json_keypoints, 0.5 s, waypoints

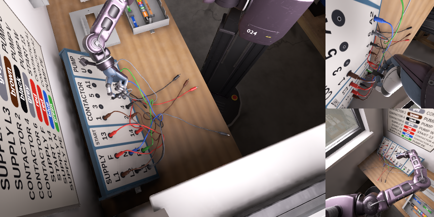R 502 -429 209, 88 35 -31, -46 54 -71, 1, tips 16 29 90, 15 48 92, 5 38 52, -8 37 46, -19 35 42. Base. Camera 750 -201 958, -33 -7 -94, -32 95 4
{"arm": {"points": [396.2, -471.6, 246.0, 506.8, -434.6, 216.1, 497.1, -423.4, 201.3], "thumb": [15.7, 29.4, 90.0], "index": [15.3, 48.0, 91.7], "middle": [5.2, 37.7, 52.1], "ring": [-8.3, 36.7, 46.4], "little": [-18.5, 35.1, 42.1]}, "base": [0.0, 0.0, 0.000]}

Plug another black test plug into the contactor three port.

{"arm": {"points": [418.8, -503.1, 215.2, 529.7, -466.2, 186.2, 520.6, -455.5, 172.0], "thumb": [17.7, 50.4, 75.0], "index": [20.3, 27.0, 73.7], "middle": [5.1, 37.7, 52.0], "ring": [-8.5, 36.0, 47.1], "little": [-18.3, 35.1, 42.1]}, "base": [0.1, -0.1, 0.000]}
